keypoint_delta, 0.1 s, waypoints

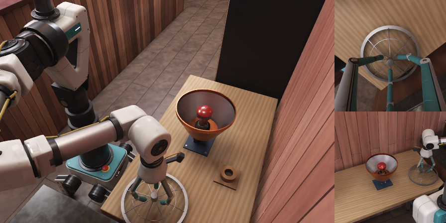R -38 744 363, 0 100 0, -15 0 -99, 49, tips 0 -30 200, 27 16 199, -27 16 199. Camera 793, 0 71 70, 100 0 0

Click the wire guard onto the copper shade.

R499502500500500487504500513t500501499i498499500m502499500
